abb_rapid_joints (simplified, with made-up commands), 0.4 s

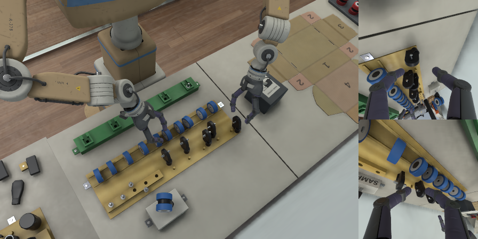R joints 60 34 -93 100 -32 -36 1, 434 -115 87, 44 36 -82, -63 78 0, 29, tips 0 -23 146, 0 22 147. L joints 75 28 -107 70 -32 0 -58, 527 164 95, 32 -40 -86, 92 -9 39, 60, tips 0 39 146, 0 -38 147. Torso joints 598. Base. Camera 745 -360 942, -33 34 -88, 58 81 9
T_ROB_R: MoveAbsJ [59.5,34.2,-93.5,99.8,-32.2,-36.0,0.7], v10, fine, tool0;
T_ROB_R: g_MoveTo 28.9;
T_ROB_R: Set_thumb [0.0,-23.2,145.9];
T_ROB_R: Set_index [0.0,22.4,146.5];
T_ROB_L: MoveAbsJ [75.3,28.0,-106.6,70.1,-32.4,0.2,-58.3], v10, fine, tool0;
T_ROB_L: g_MoveTo 59.8;
T_ROB_L: Set_thumb [0.0,38.6,145.9];
T_ROB_L: Set_index [0.0,-37.9,146.7];
Set_torso [598.5];
Set_base [0.0,0.0,0.0];

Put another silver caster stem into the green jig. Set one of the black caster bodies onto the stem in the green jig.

T_ROB_R: MoveAbsJ [62.1,40.0,-91.3,87.3,-31.2,-20.6,-6.8], v300, fine, tool0;
T_ROB_R: Set_thumb [0.0,-23.0,145.9];
T_ROB_R: Set_index [0.0,22.5,146.5];
T_ROB_L: g_MoveTo 59.6;
T_ROB_L: Set_thumb [0.0,38.5,146.7];
T_ROB_L: Set_index [0.0,-38.2,146.9];
Set_base [0.0,-0.1,0.0];
